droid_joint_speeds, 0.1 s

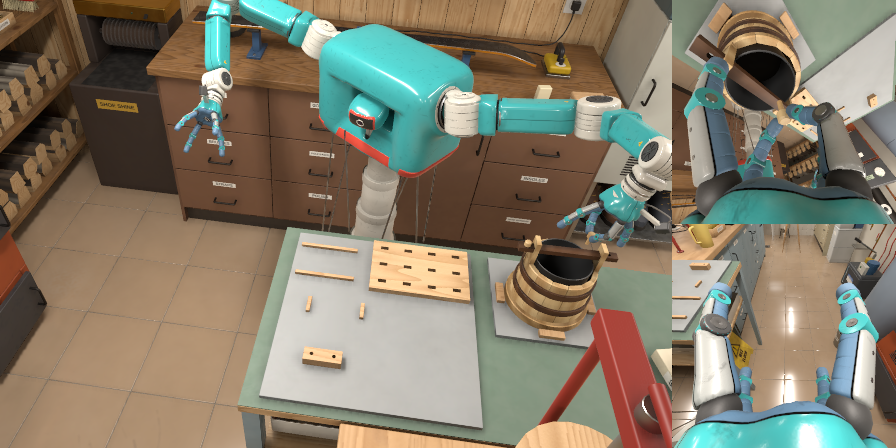R joints 102 83 -123 121 -52 -18 -75, 522 -242 178, 72 60 -35, 27 -70 -66, 126, tips 0 -73 123, 73 0 123, 0 73 123, -73 0 123. L joints 95 136 -88 77 -63 104 9, 156 707 281, 20 -21 -96, 72 70 0, 9, tips 0 12 122, 75 0 122, 0 -10 121, -75 0 122. Torso joints 465. Base. Camera 1152 890 1060, -53 -50 -69, -72 69 5

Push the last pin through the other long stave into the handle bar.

[-0.03, -0.01, 0.01, -0.01, -0.02, -0.01, 0.01, 0.00, 0.000, 0.000, 0.000, 0.000, 0.000, 0.000, 0.000, 0.000, 0.000, 0.000, 0.000, 0.000, -0.78, 0.07, -0.09, -0.68, 0.38, -0.05, -1.17, 1.00, 0.000, 0.000, 0.000, 0.000, 0.000, 0.000, 0.000, 0.000, 0.000, 0.000, 0.000, 0.000, 0.007, 0.000, 0.000, 0.00]
